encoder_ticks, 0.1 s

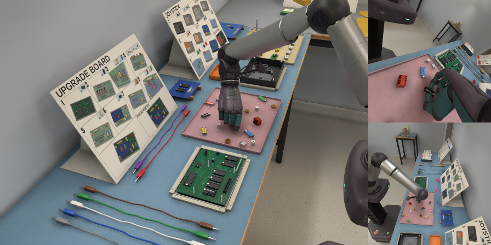R joints 18 43 -1 80 28 84 -141, 507 -76 5, -1 0 -100, -37 93 1, 4, tips 18 33 106, 19 59 108, 6 43 65, -9 41 58, -21 40 53. Torso joints 596. Base. Camera 276 859 693, 33 -75 -57, -92 -39 -3
2258,2542,2033,2958,2367,3008,441,4,18,33,106,19,59,108,6,43,65,-9,41,58,-21,40,53,596,0,0,2048

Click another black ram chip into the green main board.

2251,2508,2036,2962,2371,3027,470,1,18,35,104,19,55,105,6,43,64,-10,41,57,-21,40,52,596,0,0,2048
